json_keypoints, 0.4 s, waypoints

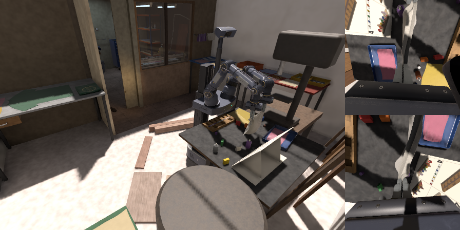R 545 -300 1052, 7 -1 -100, 97 22 7, 2. L 562 -146 1066, 11 -1 -99, -99 9 -11, 2. Base. Camera 989 -1538 1759, -64 58 -51, 67 74 0
{"right": {"points": [536.4, -299.1, 1171.8, 534.2, -302.7, 1051.4, 555.9, -297.7, 1052.9]}, "left": {"points": [548.5, -144.4, 1185.5, 550.5, -145.0, 1065.0, 572.5, -146.9, 1067.4]}, "base": [0.0, 0.0, 0.000]}

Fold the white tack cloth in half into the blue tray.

{"right": {"points": [529.9, -357.8, 1167.2, 525.3, -362.1, 1046.9, 546.1, -356.1, 1047.9]}, "left": {"points": [542.4, -203.7, 1180.3, 546.3, -204.3, 1060.0, 566.1, -206.7, 1062.3]}, "base": [-0.2, -0.1, 0.000]}
